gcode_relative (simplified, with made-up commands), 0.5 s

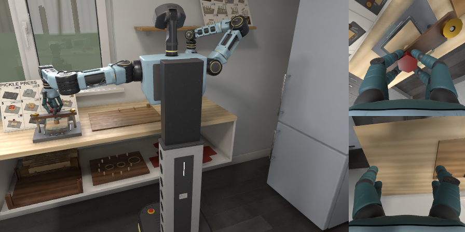R 348 -217 317, 0 0 -100, 0 100 0, 112, tips 19 -66 131, 19 66 131, -19 66 131, -19 -66 131. L 277 629 146, 0 0 -100, -61 -80 0, 13, tips 20 15 130, 19 -13 133, -19 -15 130, -19 18 131. Base. Camera -1171 377 656, 88 -28 -38, -30 -95 1

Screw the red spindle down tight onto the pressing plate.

T1 G91 G1 X-0.3 Y-0.4 Z0.0
T2 G91 G1 X-0.5 Y0.0 Z0.6 A-0.2 B0.2 C6.0 S46.6
T2 M100 (thumb) 0.1 21.9 4.2
T2 M100 (index) 0.0 -42.0 9.0
T2 M100 (middle) 0.0 -30.8 6.5
T2 M100 (ring) 0.0 29.8 7.1
